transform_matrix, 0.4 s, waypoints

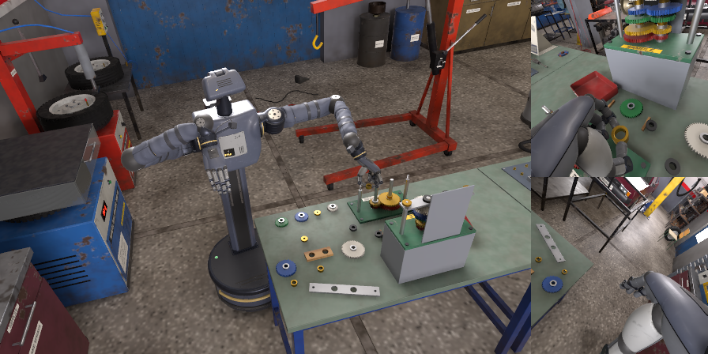R 493 -127 411, 0 0 -100, 100 0 0, 96, tips 15 -12 123, 21 106 124, 4 106 125, -13 107 122, -28 104 102. L 518 486 179, 33 -29 -90, -67 -74 0, 11, tips 18 -29 106, 17 -65 108, 6 -44 66, -10 -42 59, -22 -41 53. Base. Camera 1597 -272 1230, -77 21 -60, 33 94 -9
right matrix: 0.000 1.000 -0.002 0.493 1.000 0.000 0.001 -0.127 0.001 -0.002 -1.000 0.411; gripper: 0.096; thumb: 0.015 -0.012 0.123; index: 0.021 0.106 0.124; middle: 0.004 0.106 0.125; ring: -0.013 0.107 0.122; little: -0.028 0.104 0.102
left matrix: 0.664 -0.673 0.325 0.518 -0.606 -0.740 -0.292 0.486 0.437 -0.003 -0.900 0.179; gripper: 0.011; thumb: 0.018 -0.029 0.106; index: 0.017 -0.065 0.108; middle: 0.006 -0.044 0.066; ring: -0.010 -0.042 0.059; little: -0.022 -0.041 0.053
base: 0.000 0.000 0.000

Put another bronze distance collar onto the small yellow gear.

right matrix: 0.000 1.000 -0.002 0.492 1.000 0.000 0.001 -0.128 0.001 -0.002 -1.000 0.411
left matrix: 0.666 -0.672 0.324 0.486 -0.603 -0.740 -0.298 0.549 0.440 0.003 -0.898 0.175; gripper: 0.007; thumb: 0.017 -0.031 0.105; index: 0.018 -0.062 0.107; little: -0.021 -0.041 0.052
base: 0.000 0.000 0.001
